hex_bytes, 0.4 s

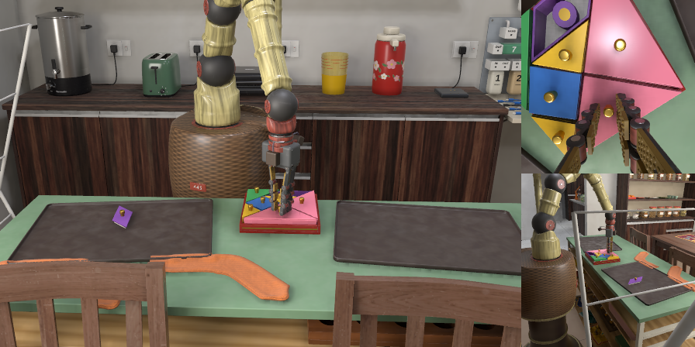R 52 612 1351, 0 100 0, 81 1 -58, 22. Base. Camera 675, 0 36 93, 100 0 0

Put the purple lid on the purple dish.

77670E65F800800800C6F800800800
